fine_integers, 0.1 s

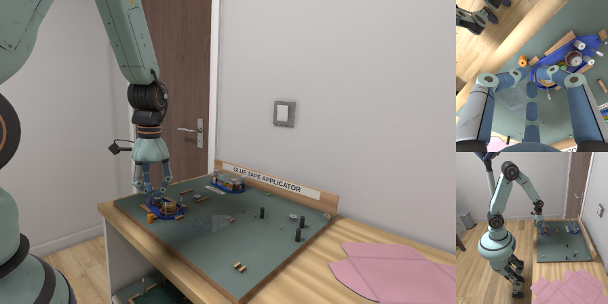R 324 141 98, 0 1 -100, 96 29 0, 16, tips 0 -16 146, 14 8 146, -13 8 147. Base. Camera 15 -418 357, 72 66 -23, 68 -73 4
32353,14090,9819,-18698,-25182,-40,1563,0,-1567,14633,1407,809,14624,-1345,779,14664,0,0,0

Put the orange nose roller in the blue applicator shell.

31092,12732,7819,-17659,-25844,57,1553,0,-1542,14632,1419,812,14621,-1359,779,14661,-14,0,0
